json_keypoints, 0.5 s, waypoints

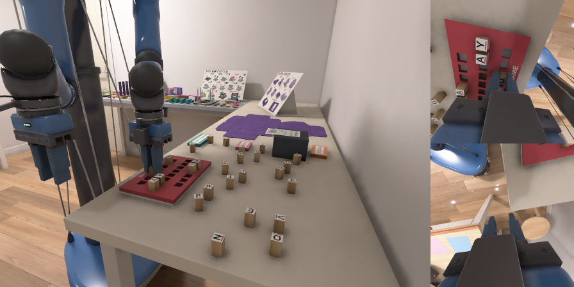R 309 -409 82, 0 0 -100, 100 3 0, 30. L 405 -228 38, 0 0 -100, -100 -3 0, 17. Base. Camera 752 -659 289, -35 88 -32, 93 38 2
{"right": {"points": [309.1, -409.1, 202.1, 284.2, -409.9, 82.1, 334.1, -408.6, 82.2]}, "left": {"points": [405.4, -227.4, 158.0, 386.7, -228.3, 38.1, 423.6, -227.2, 38.0]}, "base": [0.0, 0.0, 0.000]}

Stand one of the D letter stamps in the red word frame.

{"right": {"points": [309.1, -409.3, 202.1, 284.2, -410.1, 82.0, 334.2, -408.7, 82.1]}, "left": {"points": [405.6, -227.4, 156.9, 380.3, -228.7, 37.0, 430.3, -227.1, 36.9]}, "base": [0.1, -0.2, 0.000]}
